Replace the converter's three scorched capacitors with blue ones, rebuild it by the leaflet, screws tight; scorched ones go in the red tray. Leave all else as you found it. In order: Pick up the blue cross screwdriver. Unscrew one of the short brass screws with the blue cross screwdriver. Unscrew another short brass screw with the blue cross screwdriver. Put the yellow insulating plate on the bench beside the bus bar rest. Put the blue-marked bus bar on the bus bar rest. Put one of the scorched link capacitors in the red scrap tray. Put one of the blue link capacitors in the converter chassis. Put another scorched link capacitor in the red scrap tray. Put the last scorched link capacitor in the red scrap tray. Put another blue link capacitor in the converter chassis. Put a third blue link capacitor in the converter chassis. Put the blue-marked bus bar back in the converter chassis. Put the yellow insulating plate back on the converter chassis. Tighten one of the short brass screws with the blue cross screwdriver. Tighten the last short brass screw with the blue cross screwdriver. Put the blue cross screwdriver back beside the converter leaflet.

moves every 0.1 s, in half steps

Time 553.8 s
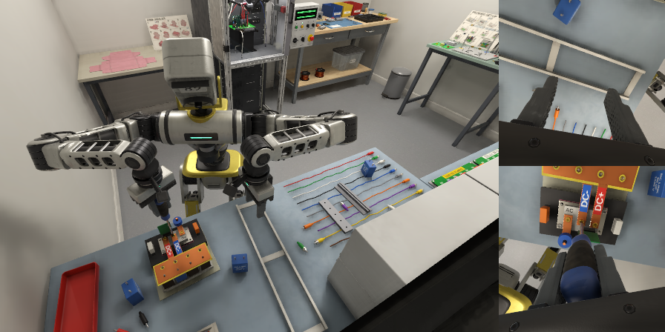C543 R436645354500600500437500422029e367604370 L504644355500600500452500588055e566598391

R502496501500602500500e501476510
R502500501500616500500
R502500501500618500500
R502500501500618500500e500474512
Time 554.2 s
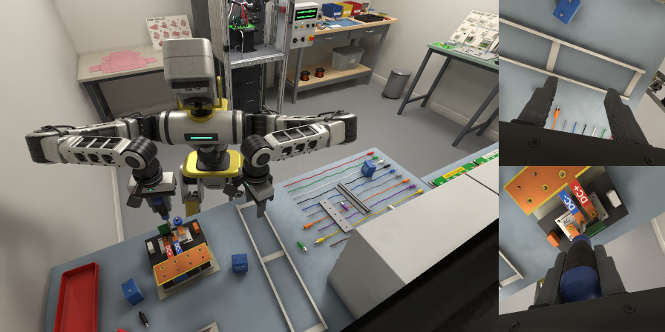C543 R436645354500600500400500499029e368599372 L504644355500600500452500588055e566598391

R501498498498618499500
R500498500498618499500
R500500500500618500500e502474513
R503500499500618500500
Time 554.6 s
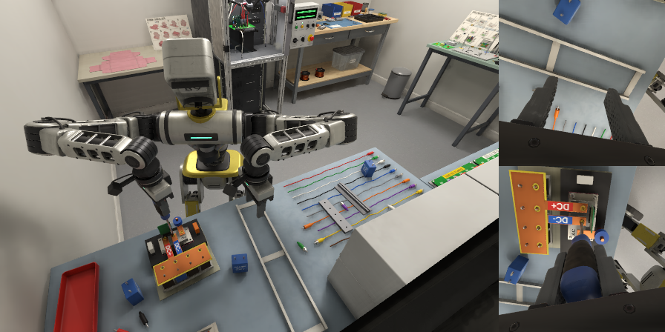C543 R437645354500600500437500577029e368593375 L504644355500600500452500588055e566598391

R503498499500618500500
R500498500498618499500e504472516
R498500499498618499500
R500500500500618500500
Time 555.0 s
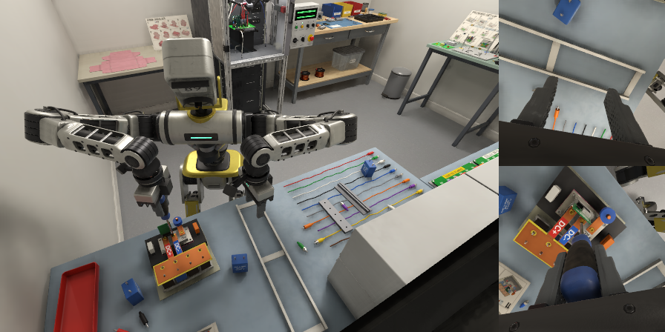C543 R437645353500600500510500599029e369588378 L504644355500600500452500588055e566598391

R501500498500618500500e510470518
R501498498500618500500
R498498499500618500500
R498500499500618500500e511466521
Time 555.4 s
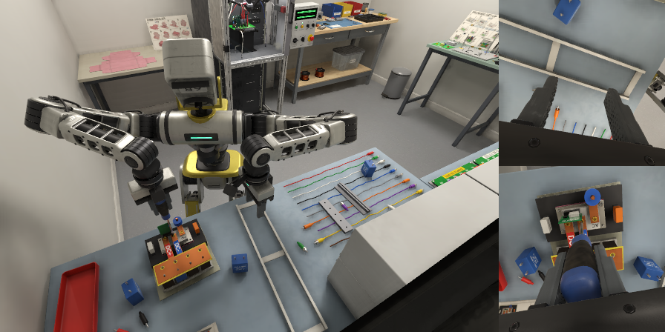C543 R437645353500600500590500544029e371582382 L504644355500600500452500588055e566598391

R498500499500618500500
R500498500500618500500
R500500500500614500500e520468526
R498504499499596502500
